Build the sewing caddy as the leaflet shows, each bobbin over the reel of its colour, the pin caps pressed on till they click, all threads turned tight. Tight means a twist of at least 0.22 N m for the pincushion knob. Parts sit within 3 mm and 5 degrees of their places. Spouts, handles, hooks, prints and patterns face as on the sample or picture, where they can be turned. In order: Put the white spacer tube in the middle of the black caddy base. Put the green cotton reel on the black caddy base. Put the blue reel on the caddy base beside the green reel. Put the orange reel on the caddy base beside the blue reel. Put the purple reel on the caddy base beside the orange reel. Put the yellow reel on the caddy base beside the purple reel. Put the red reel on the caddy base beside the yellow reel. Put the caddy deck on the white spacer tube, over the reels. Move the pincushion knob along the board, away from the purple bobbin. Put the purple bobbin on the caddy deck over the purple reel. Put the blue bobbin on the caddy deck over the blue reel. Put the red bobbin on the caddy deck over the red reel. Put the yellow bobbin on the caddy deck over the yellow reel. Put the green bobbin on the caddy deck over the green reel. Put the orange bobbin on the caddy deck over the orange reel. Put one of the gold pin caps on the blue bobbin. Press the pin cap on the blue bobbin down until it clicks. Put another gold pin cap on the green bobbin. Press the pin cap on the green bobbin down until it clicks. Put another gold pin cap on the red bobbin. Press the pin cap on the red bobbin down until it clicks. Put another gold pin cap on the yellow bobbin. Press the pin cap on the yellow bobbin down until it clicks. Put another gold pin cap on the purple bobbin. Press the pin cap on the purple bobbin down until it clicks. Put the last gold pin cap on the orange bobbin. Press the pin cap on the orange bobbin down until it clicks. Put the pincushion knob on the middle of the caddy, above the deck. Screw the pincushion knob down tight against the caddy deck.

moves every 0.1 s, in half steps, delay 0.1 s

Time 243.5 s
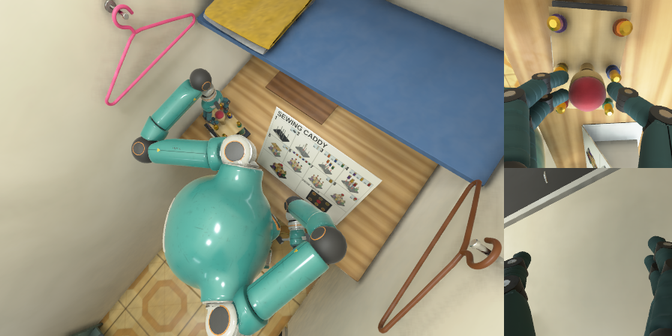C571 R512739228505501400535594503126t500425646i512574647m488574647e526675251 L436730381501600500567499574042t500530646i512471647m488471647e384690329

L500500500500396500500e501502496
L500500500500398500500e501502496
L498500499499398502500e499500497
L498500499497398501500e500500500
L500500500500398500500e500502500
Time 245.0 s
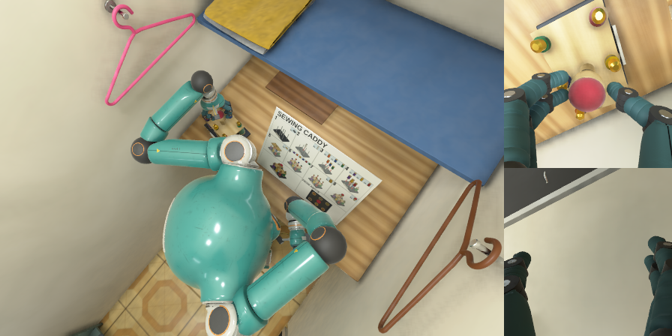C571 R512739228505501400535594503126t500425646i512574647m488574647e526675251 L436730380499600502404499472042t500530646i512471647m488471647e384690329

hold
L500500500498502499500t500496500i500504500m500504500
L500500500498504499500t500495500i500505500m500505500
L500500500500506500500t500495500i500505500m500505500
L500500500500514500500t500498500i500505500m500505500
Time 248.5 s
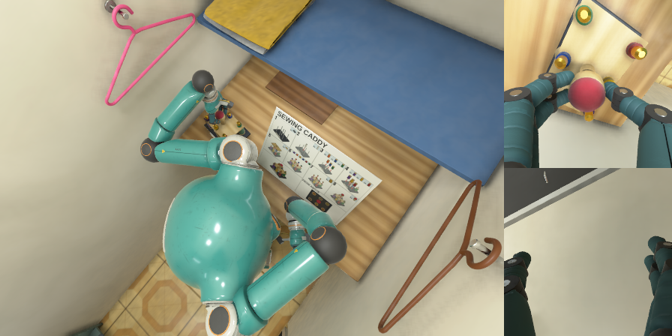C571 R512739228505501400535594503126t500425646i512574647m488574647e526675251 L436730380499600501458500409031t500524645i512477646m488476646e386701333

hold
hold
L499500502500498500500t500485495i500511497m500512497
L499500502500494500500t500495499i500504499m500504499
L500500500500486500500t500501500i500499500m500499500
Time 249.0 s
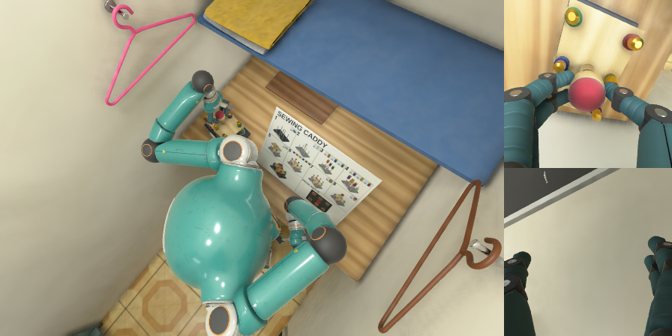C571 R512739228505501400535594503126t500425646i512574647m488574647e526675251 L436730380499600501449500414031t500525645i512477646m488476646e386702333

L500500500497472501500t500502500i500498500m500498500
L500500500497442501500t500503500i500497500m500497500
L500500500500414500500t500504500i500496500m500496500
L500500500500400500500e498488496
L500500500500398500500i500497500m500498500
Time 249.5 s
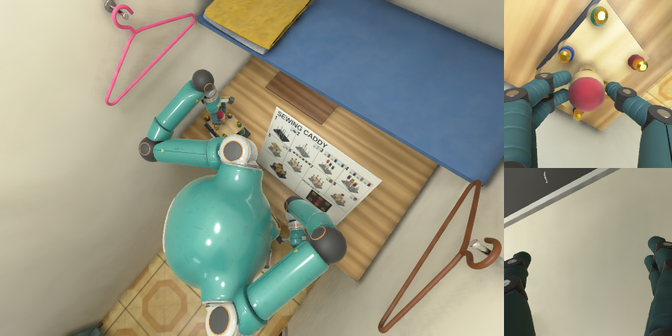C571 R512739228505501400535594503126t500425646i512574647m488574647e526675251 L436730380498600500499500400040t500529646i512473647m488472647e386699333

L501500503500398500500
L501500503498396499500
L500500500498396499500
L500500500499398502500
L500500500499398502500e498488496
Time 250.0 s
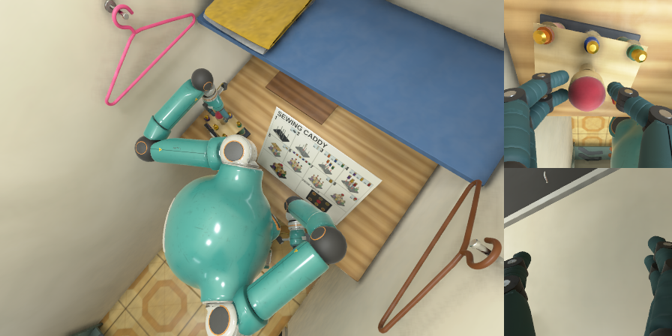C571 R512739228505501400535594503126t500425646i512574647m488574647e526675251 L436730380500600498582499443043t500531646i512471647m488471647e385694332

L499500502500398500500
L499500502500398500500
L500500500500398500500e498488492
L500500500500398500500e499498494
L498500499500398500500e501502496
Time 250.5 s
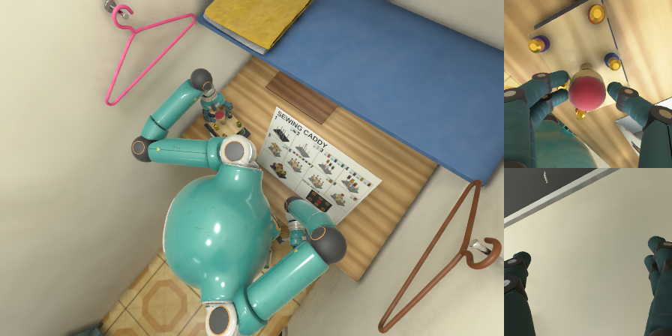C571 R512739228505501400535594503126t500425646i512574647m488574647e526675251 L436730380501600499594500535043t500531646i512471647m488471647e385690330

L497500501498398499500e501502496
L500500500498398499500e501500496
L500500500499396502500e499500497
L498500499499396502500e499502497
L498500499500398500500e501502496
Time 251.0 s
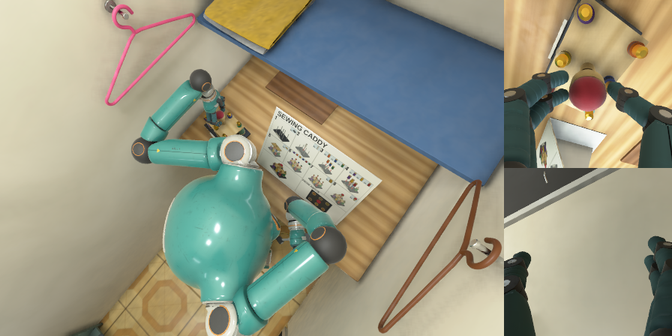C571 R512739228505501400535594503126t500425646i512574647m488574647e526675251 L436730380501600500534500594043t500531646i512471647m488471647e384690329

L500500500500398500500e499502497
L500500500498398499500e501498498
L500500500498398499500e500500500
L499500497497398501500e500500500
L501500498499398502500e501500503
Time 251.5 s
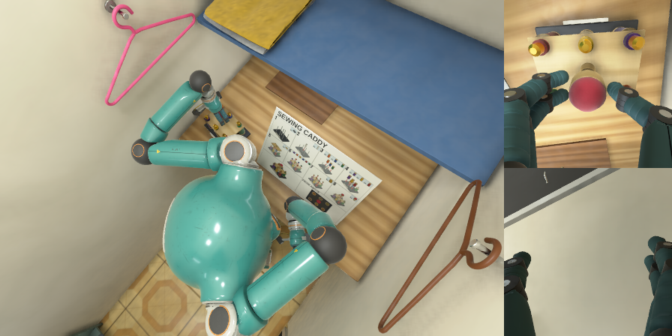C571 R512739228505501400535594503126t500425646i512574647m488574647e526675251 L435730380501600501435500576043t500531646i512471647m488471647e384690328

L501500498499398502500e501500503
L500500500500396500500e498500499
L500500500500396500500e499500502
L501500498498404499500e501500503
L501500498498442499500
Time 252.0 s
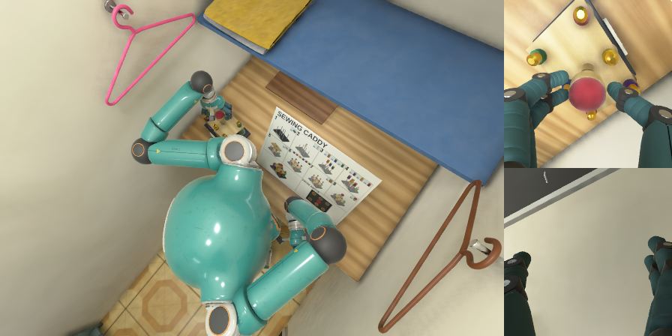C571 R512739228505501400535594503126t500425646i512574647m488574647e526675251 L436730380499600502401500490043t500531646i512471647m488471647e384690328

L500500500500480500500
L499500502500496500500
hold
L500500500t500495500i500505500m500504500
L501500498500502500500m500505500
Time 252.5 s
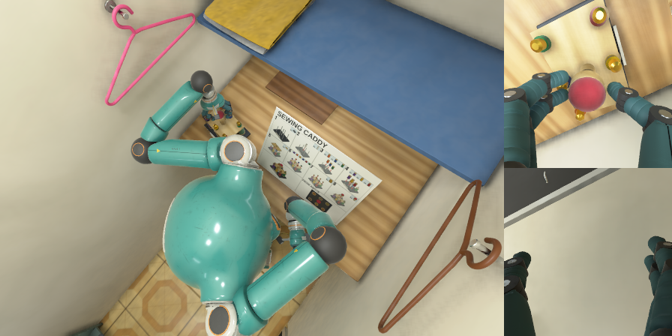C571 R512739228505501400535594503126t500425646i512574647m488574647e526675251 L436730380500600501404500472043t500530646i512471647m488471647e384690329

Lt500494500i500505500m500505500
L500500500500506500500t500499500i500505500m500505500
L500500500500514500500i500505500m500501500
L500500500500548500500t500495499i500503499m500503499
L499500502502584501500t500487496i500507498m500508498e502520504
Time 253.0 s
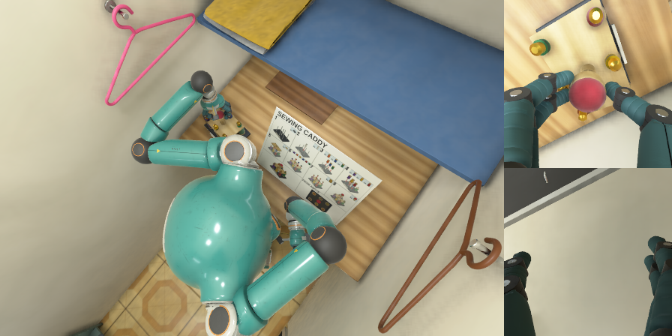C571 R512739228505501400535594503126t500425646i512574647m488574647e526675251 L436730380500600501402500482034t500527646i512477647m488475647e384690328

L499500502502600501500t500480493i500512496m500513496
L499500502501604498500t500478492i500514495m500516495
L501500503501604498500i500515495
L502500501502604501500e502522508
L502500501502604501500
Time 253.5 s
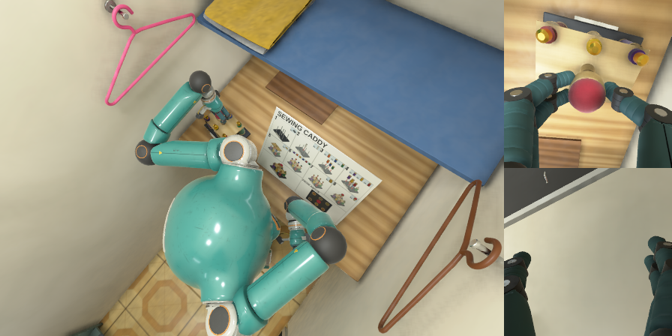C571 R512739228505501400535594503126t500425646i512574647m488574647e526675251 L435730380501600501427500569031t500525645i512478646m488476646e385695329

L503500502500604500500
L503500502500604500500e502520511
L503500499500606500500
L503500499501606498500
L503500499501604498500e498494499
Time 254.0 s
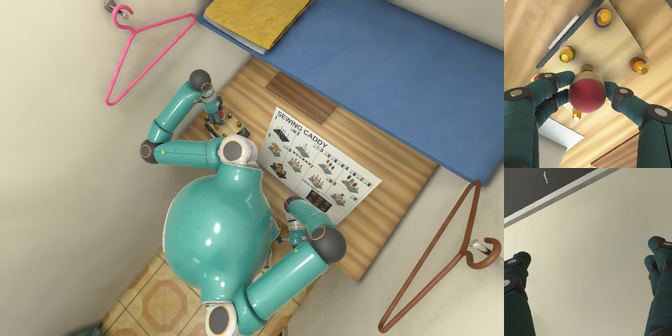C571 R512739228505501400535594502126t500425646i512574647m488574647e526675251 L435730381501600500517500599031t500525645i512478646m488476646e386700332

L504500498502604501500
L504500498502604501500
L504500498501606498500
L502500497501606498500e498488496
L502500497500604500500
